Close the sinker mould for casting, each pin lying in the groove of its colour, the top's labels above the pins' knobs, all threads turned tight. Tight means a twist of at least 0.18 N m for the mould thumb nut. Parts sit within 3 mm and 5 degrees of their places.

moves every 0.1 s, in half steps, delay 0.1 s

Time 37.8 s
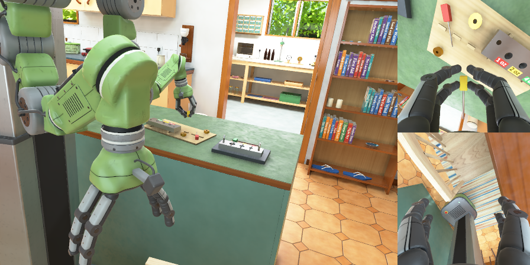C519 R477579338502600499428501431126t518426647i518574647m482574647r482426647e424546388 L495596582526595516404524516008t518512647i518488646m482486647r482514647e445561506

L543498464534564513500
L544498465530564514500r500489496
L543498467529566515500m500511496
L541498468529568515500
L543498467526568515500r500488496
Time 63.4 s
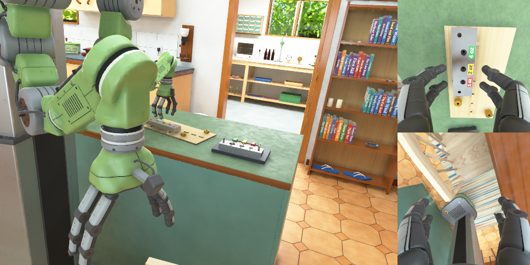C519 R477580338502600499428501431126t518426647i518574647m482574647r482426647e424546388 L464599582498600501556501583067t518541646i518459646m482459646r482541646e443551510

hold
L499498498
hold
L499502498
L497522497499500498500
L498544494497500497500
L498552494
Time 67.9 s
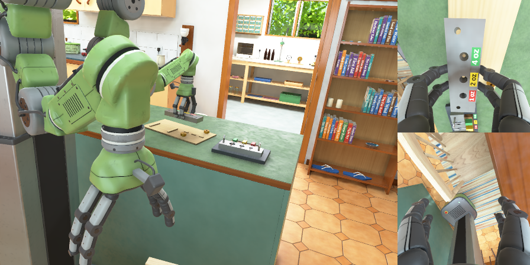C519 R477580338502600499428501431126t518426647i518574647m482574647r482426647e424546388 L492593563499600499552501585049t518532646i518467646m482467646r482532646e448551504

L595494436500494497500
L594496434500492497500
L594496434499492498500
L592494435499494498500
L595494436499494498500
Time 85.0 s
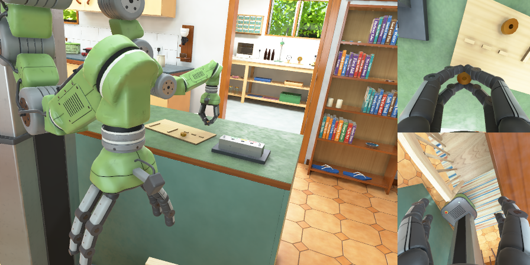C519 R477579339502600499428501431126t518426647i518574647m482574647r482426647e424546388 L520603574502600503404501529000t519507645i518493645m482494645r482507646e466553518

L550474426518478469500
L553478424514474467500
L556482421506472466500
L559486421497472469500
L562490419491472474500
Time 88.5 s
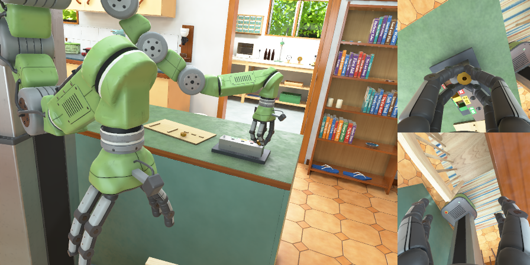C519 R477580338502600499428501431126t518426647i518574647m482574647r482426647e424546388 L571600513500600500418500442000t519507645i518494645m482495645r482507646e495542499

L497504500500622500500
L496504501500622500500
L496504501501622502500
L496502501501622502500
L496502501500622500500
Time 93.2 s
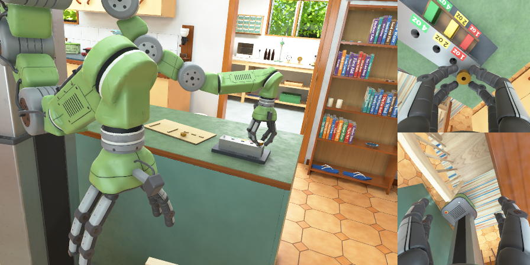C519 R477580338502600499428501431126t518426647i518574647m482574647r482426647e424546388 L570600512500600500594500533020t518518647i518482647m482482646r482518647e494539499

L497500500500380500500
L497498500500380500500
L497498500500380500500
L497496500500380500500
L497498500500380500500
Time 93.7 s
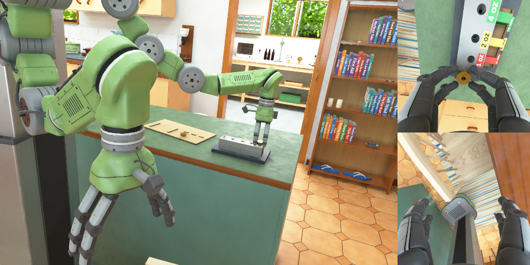C519 R477580338502600499428501431126t518426647i518574647m482574647r482426647e424546388 L570600512500600500517500599020t518518647i518482647m482482646r482518647e494540499

L499500498500380500500
L499500498500380500500
L498498501500380500500
L498496501500380500500
L497498500500380500500
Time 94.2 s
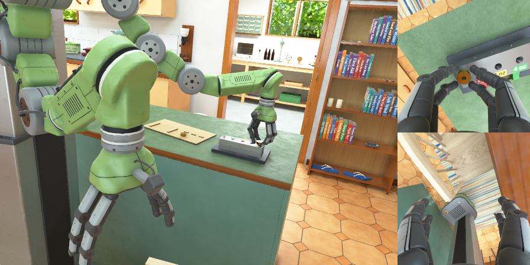C519 R477580338502600499428501431126t518426647i518574647m482574647r482426647e424546388 L570600512500600500422500563020t518518647i518482647m482482646r482518647e494541498

L497498500500380500500
L497498500500380500500
L497500500500380500500
L497502500500388500500
L498500501500428497500
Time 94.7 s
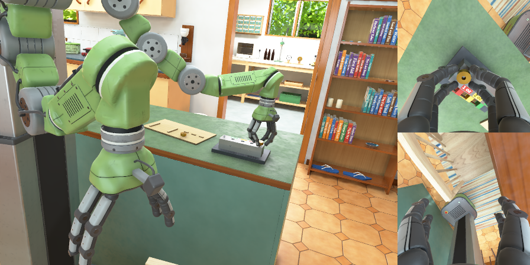C519 R477580338502600499428501431126t518426647i518574647m482574647r482426647e424546388 L570600512499600500407499462020t518518647i518482647m482482646r482518647e495541499

L498500501500470497500
L497500500500494500500
hold
hold
Lt500496500i500503500m500503500r500497500
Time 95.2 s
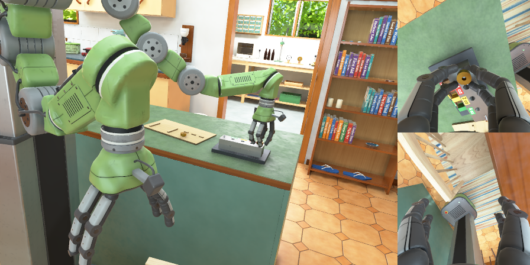C519 R477580338502600499428501431126t518426647i518574647m482574647r482426647e424546388 L570601512500600500424500434020t518518647i518482647m482482646r482518647e495542499

Lt500494500i500505500m500505500r500495500
Lt500494500i500505500r500495500
Lt500494500i500505500m500505500r500494500
Lt500494500i500505500m500505500r500494500
Lt500499499i500505500m500505500r500494500
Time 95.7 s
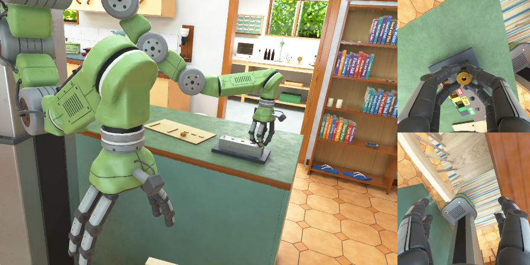C519 R477580338502600499428501431126t518426647i518574647m482574647r482426647e424546388 L570601512500600500424500435008t518511647i518487647m482487647r482512647e495542499

Li500506500m500505500r500494500
Li500506499m500502500r500494499
Lt500498499i500503498m500502499r500497498
Lt500493498i500508496m500507497r500491496
Lt500489496i500513494m500513494r500485493
Lt500488495i500517492m500516492r500482491
L499496498500508500500
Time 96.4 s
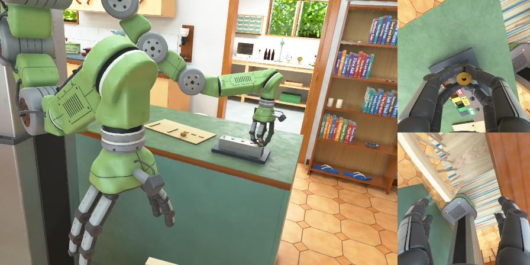C519 R477580338502600499428501431126t518426647i518574647m482574647r482426647e424546388 L570601512500600500424500435001t519509646i518492646m482492646r482507647e495542499

L499496498500548500500t500489495i500516492m500515493
L497496500500590500500
L497496500499614498500
L497496500499618498500
L497494500500620500500t499492496
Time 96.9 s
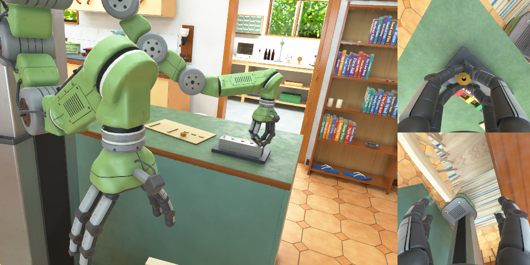C519 R477580338502600499428501431126t518426647i518574647m482574647r482426647e424546388 L570601512500600500402500481000t520506645i518493646m482494645r482506646e494542499

L497494500502620499500r500484492
L497494500500620500500
L497494500500620500500
L497494500500620500500
L497494500500622500500
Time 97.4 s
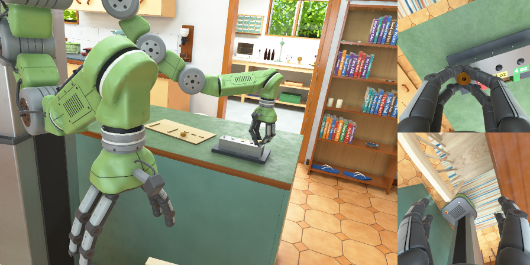C519 R477580338502600499428501431126t518426647i518574647m482574647r482426647e424546388 L570601512500600500444500583000t520505645i518493646m482494646r482506646e494541498

L497494500500620500500
L497494500500620500500
L497494500500620500500
L498494501500620500500
L498494501499620498500
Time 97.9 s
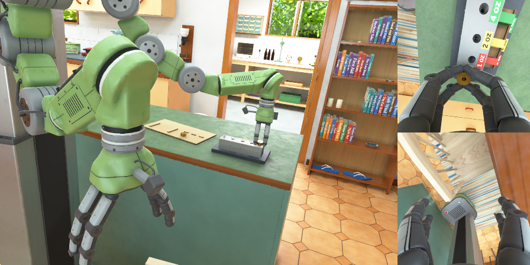C519 R477580338502600499428501431126t518426647i518574647m482574647r482426647e424546388 L570601512500600500535500594000t520505645i518493646m482494646r482506646e494540498

L498494501500620497500
L498494501502620499500
L498494501502620499500
L498492501500620500500
L498492501500620500500
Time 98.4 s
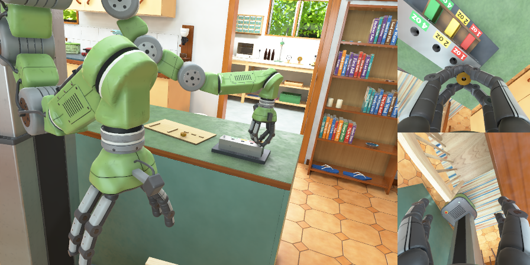C519 R477580338502600499428501431126t518426647i518574647m482574647r482426647e424546388 L570601512500600500599500515000t519505645i518493646m482494646r482506646e494538498

L498494501500618500500
L498492501499620498500
L498492501499620498500
L500492500502620499500i500515493r500483492
L499492498502620499500
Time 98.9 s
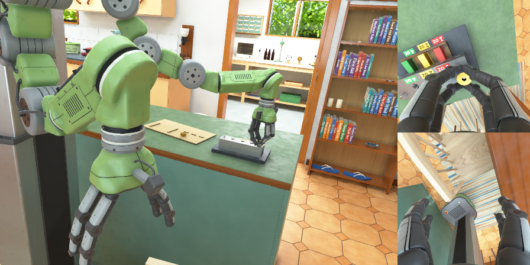C519 R477580338502600499428501431126t518426647i518574647m482574647r482426647e424546388 L570601512499600499562500422000t519504644i518494645m482494646r482506646e494536499

L499492498499620498500m500515493
L499492498499620498500
L499492498500612500500
L499492498502574499500
hold
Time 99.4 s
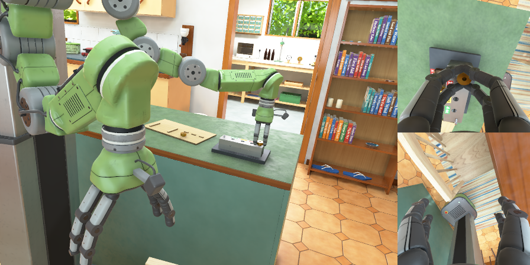C519 R477580338502600499428501431126t518426647i518574647m482574647r482426647e424546388 L570601513499600500464500407000t520504644i518495646m482494646r482506647e494533499

L496492498499506498500
hold
L496492498500500500500
hold
hold
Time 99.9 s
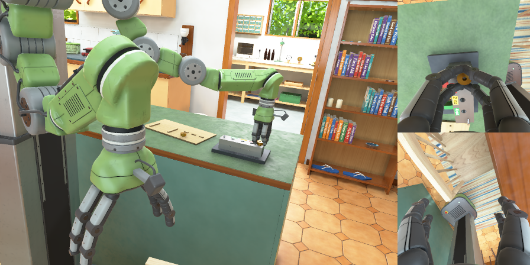C519 R477580338502600499428501431126t518426647i518574647m482574647r482426647e424546388 L570601513500600500451500413000t520502644i518495646m482494646r482506647e494533499

Lt499495498
L497492497500498500500t499500499i500508495m500509495r500489494
L497490497t499509502i500496499m500497499r500502498
L496490498500492500500t499515503i500488501m500489501r500511500
L496490498500454500500t499515503i500487501m500488501r500512500
L496492498500410500500t499512502i500488501m500489501r500512500
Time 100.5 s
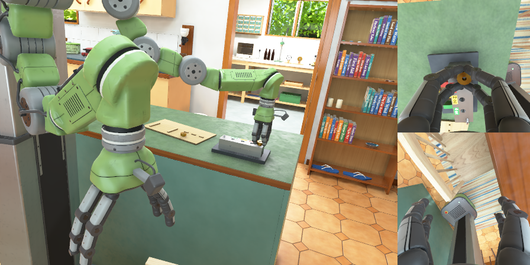C519 R477579338502600499428501431126t518426647i518574647m482574647r482426647e424546388 L570600513499600500454500411002t519509645i518491645m482490646r482509646e495533499

L497498500500386500500t499504500i500494500m500496500r500507500
L497502500500382500500t499500500i500499500r500501500
L497502500500380500500t500498500m500501500
L497500500500382500500
L497498500500382500500
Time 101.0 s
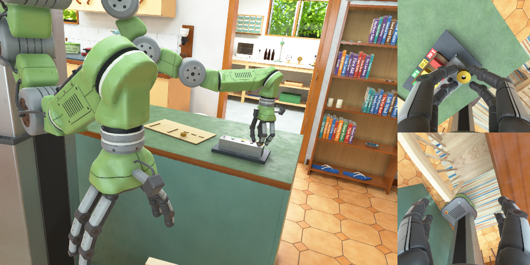C519 R477580338502600499428501431126t518426647i518574647m482574647r482426647e424546388 L570600512500600500543500410021t518519647i518481646m482481647r482519646e494535499

L497498500500380500500
L497498500500380500500
L497498500500380500500
L497498500501380502500
L499498498501380502500
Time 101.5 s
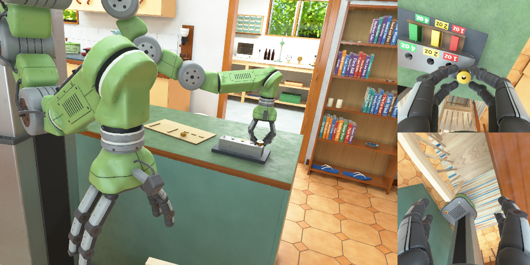C519 R477580338502600499428501431126t518426647i518574647m482574647r482426647e424546388 L570600512500600500600500493020t518518647i518482646m482482647r482518646e494538499

L499498498500382500500
L497498500500382500500
L498498501500380500500
L497500500500378500500
L497498500500380500500
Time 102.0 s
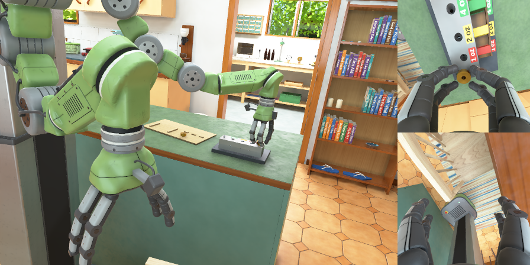C519 R477580338502600499428501431126t518426647i518574647m482574647r482426647e424546388 L570600512500600500555500583020t518518647i518482646m482482647r482518646e494539499

L497498500500382500500
L500498500500380500500
L499498498500380500500
L497498500500380500500
L497498500500380500500
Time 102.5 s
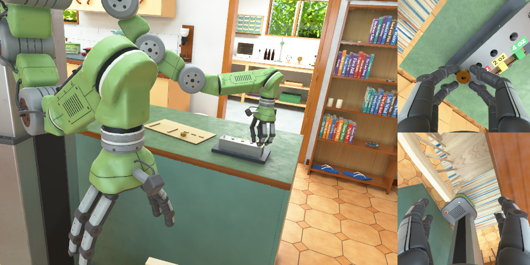C519 R477580338502600499428501431126t518426647i518574647m482574647r482426647e424546388 L570600512500600500445500584020t518518647i518482646m482482647r482518646e494541499

L497498500500380500500
L497498500500380500500
L497498500500380500500
L498498501500380500500
L498500501502380499500
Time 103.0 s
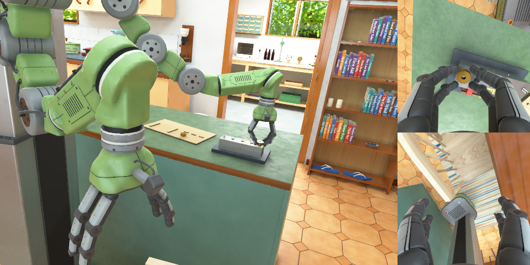C519 R477580338502600499428501431126t518426647i518574647m482574647r482426647e424546388 L570600512500600500400500504020t518518647i518482646m482482647r482518646e495541499

L497502500500388500500
L499500498500428500500
L499498498500470500500
hold
L497498500
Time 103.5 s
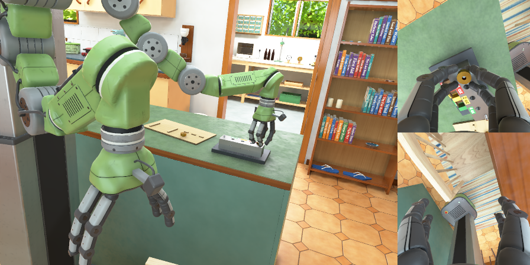C519 R477580338502600499428501431126t518426647i518574647m482574647r482426647e424546388 L570600512499600500424500435020t518518647i518482646m482482647r482518646e495542499

Lt500497500i500502500m500503500r500498500
Lt500495500i500504500m500505500r500496500
Lt500495500i500504500m500505500r500496500
Lt500495500i500504500m500505500r500495500
Lt500495500i500505500m500505500r500495500
Lt500495500m500505500r500495500
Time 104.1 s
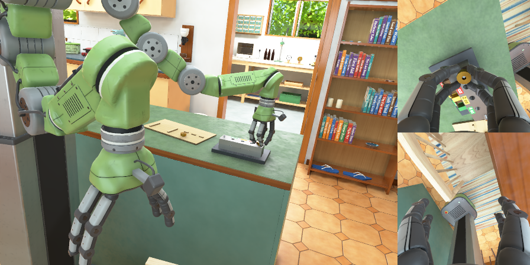C519 R477580338502600499428501431126t518426647i518574647m482574647r482426647e424546388 L570600512500600500424500435011t518513647i518486646m482487647r482514646e495542499

Lt500494500i500505500m500505500r500495500
Lt500494500i500505500m500506500r500499500
Lt500497499i500501500m500504499r500499500
Lt500495497i500506497m500508496r500493497
Lt500491495i500512494m500514493r500486494
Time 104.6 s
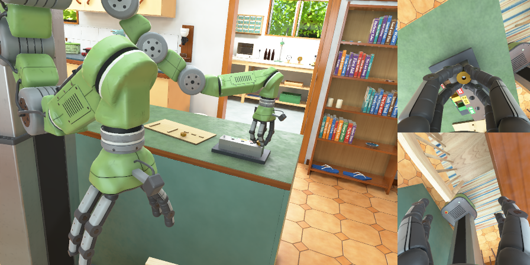C519 R477580338502600499428501431126t518426647i518574647m482574647r482426647e424546388 L570600512500600500424500435002t519508648i518490647m482491648r482511647e495542499

Lt499488494i500516492m500517491r500482492
L497498500500508500500
L497496500500546500500t499489495i500515493
L497496500500590500500
L497496500499614498500i500515493
